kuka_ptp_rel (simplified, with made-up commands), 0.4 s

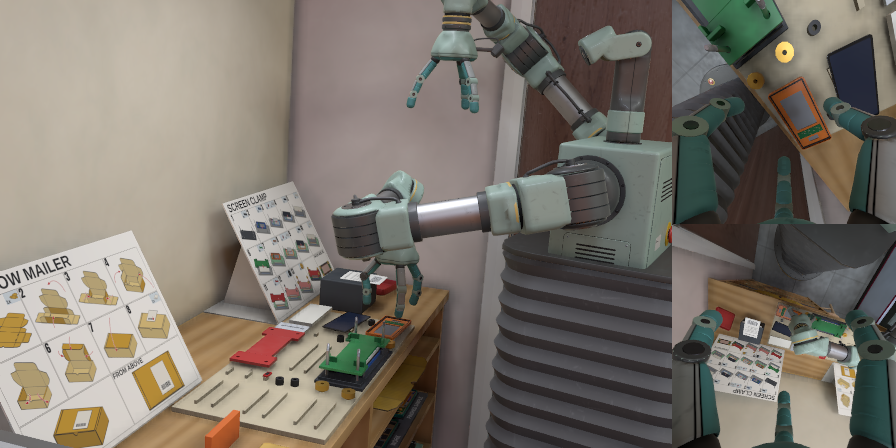R joints 132 9 -81 78 -106 143 113, 381 1 512, 0 0 -100, 0 100 0, 142, tips 0 -82 147, 71 41 147, -71 41 147. L joints 74 30 -81 115 -143 120 52, 428 105 89, 0 1 -100, 99 17 0, 99, tips 0 58 147, 50 -29 146, -50 -29 146. Torso joints 411. Base. Camera -282 1517 577, 51 -84 -20, -85 -53 6

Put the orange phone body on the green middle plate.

R: PTP_REL {A1 0.02, A2 -0.04, A3 0.03, A4 0.01, A5 0.01, A6 0.01, A7 0.06}
L: PTP_REL {A1 -2.88, A2 -3.70, A3 -1.81, A4 -4.11, A5 -2.47, A6 -3.03, A7 0.92}
L: GRIP(100.0)
